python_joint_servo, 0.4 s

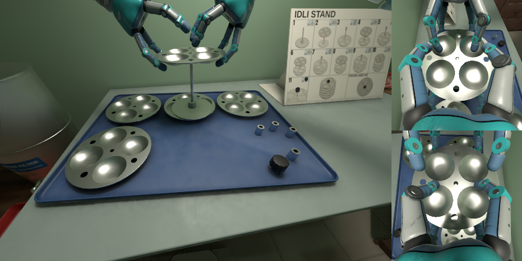R joints 62 33 -40 79 88 -81 93, 538 -75 188, 1 59 -80, 70 -58 -42, 85, tips 0 -49 123, 49 0 123, 0 49 123, -49 0 123. L joints 67 33 -53 75 -72 60 -95, 539 6 199, -1 -79 -62, -72 -43 55, 114, tips 0 64 123, 64 0 123, 0 -64 123, -64 0 123. Torso joints 487. Base. Head -6 42. Camera 160 -9 257, 74 -8 -67, -10 -99 0
right.servo_j([1.086, 0.578, -0.694, 1.377, 1.538, -1.411, 1.617])
right.gripper.move(0.085)
right.move_thumb(0.000, -0.049, 0.123)
right.move_index(0.049, 0.000, 0.123)
right.move_middle(0.000, 0.049, 0.123)
right.move_ring(-0.049, 0.000, 0.123)
left.servo_j([1.170, 0.584, -0.927, 1.313, -1.263, 1.045, -1.663])
left.gripper.move(0.114)
left.move_thumb(0.000, 0.064, 0.123)
left.move_index(0.064, 0.000, 0.123)
left.move_middle(0.000, -0.064, 0.123)
left.move_ring(-0.064, 0.000, 0.123)
torso.move(0.487)
base.move(0.000, 0.000, 0.000)
head.move(-0.104, 0.734)

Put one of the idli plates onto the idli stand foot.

right.servo_j([1.074, 0.580, -0.695, 1.378, 1.535, -1.405, 1.609])
right.move_ring(-0.048, 0.000, 0.123)
left.servo_j([1.164, 0.576, -0.932, 1.307, -1.268, 1.037, -1.669])
left.move_index(0.063, 0.000, 0.123)
left.move_middle(0.000, -0.063, 0.124)
left.move_ring(-0.063, 0.000, 0.124)
base.move(0.000, 0.000, 0.001)
